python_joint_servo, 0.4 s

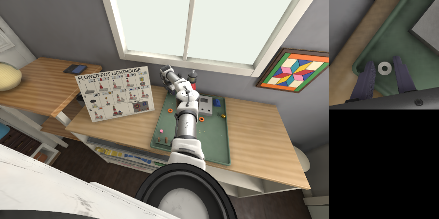R joints -2 80 -100 36 -104 72 77, 939 199 24, 22 -15 -96, -57 -82 0, 29. Torso joints 670. Base. Camera 242 24 696, 60 20 -78, 32 -95 0
arm.servo_j([-0.029, 1.399, -1.740, 0.624, -1.807, 1.261, 1.340])
arm.gripper.move(0.029)
torso.move(0.670)
base.move(0.000, 0.000, 0.000)

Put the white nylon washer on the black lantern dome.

arm.servo_j([-0.033, 1.398, -1.741, 0.621, -1.808, 1.262, 1.340])
arm.gripper.move(0.000)
